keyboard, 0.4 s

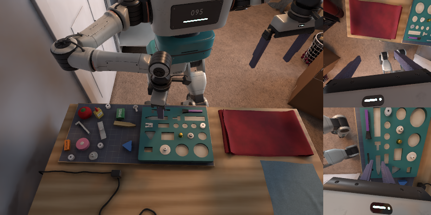R -1 634 405, 1 100 -1, -19 -1 -98, 30. L 393 453 510, 0 100 0, -97 0 -23, 128. Camera 702, 0 83 56, 100 0 0

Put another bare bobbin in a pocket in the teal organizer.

R> a114 w30
